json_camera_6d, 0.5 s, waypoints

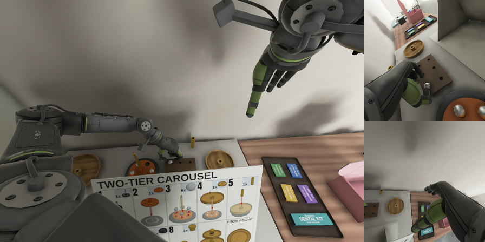R 175 -56 340, 0 71 70, 48 -61 63, 96, tips 15 -12 123, 21 106 124, 4 106 125, -13 107 122, -28 104 102. L -54 188 671, -1 82 57, -100 -2 1, 18, tips 17 -24 106, 17 -70 108, 6 -44 74, -10 -40 66, -22 -40 59. Base. Camera 642, 0 -71 -70
{"right": {"position": [0.175, -0.056, 0.340], "rotation": [-0.878, -0.334, 0.342, 0.478, -0.614, 0.628], "gripper": 0.096, "thumb": [0.015, -0.012, 0.123], "index": [0.021, 0.106, 0.124], "middle": [0.004, 0.106, 0.125], "ring": [-0.013, 0.107, 0.122], "little": [-0.028, 0.104, 0.102]}, "left": {"position": [-0.054, 0.188, 0.671], "rotation": [-0.016, 0.569, -0.822, -1.000, -0.015, 0.009], "gripper": 0.018, "thumb": [0.017, -0.024, 0.106], "index": [0.017, -0.070, 0.108], "middle": [0.006, -0.044, 0.074], "ring": [-0.010, -0.040, 0.066], "little": [-0.022, -0.040, 0.059]}, "base": [0.000, 0.000, 0.000]}

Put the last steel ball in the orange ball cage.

{"right": {"position": [0.175, -0.056, 0.341], "rotation": [-0.878, -0.335, 0.341, 0.478, -0.615, 0.627], "gripper": 0.096, "thumb": [0.015, -0.012, 0.123], "index": [0.021, 0.106, 0.124], "middle": [0.004, 0.106, 0.125], "ring": [-0.013, 0.107, 0.122], "little": [-0.028, 0.104, 0.102]}, "left": {"position": [-0.056, 0.197, 0.683], "rotation": [-0.016, 0.569, -0.822, -1.000, -0.014, 0.010], "gripper": 0.012, "thumb": [0.017, -0.029, 0.106], "index": [0.017, -0.065, 0.108], "middle": [0.006, -0.043, 0.074], "ring": [-0.010, -0.040, 0.065], "little": [-0.021, -0.039, 0.060]}, "base": [0.001, 0.000, 0.000]}
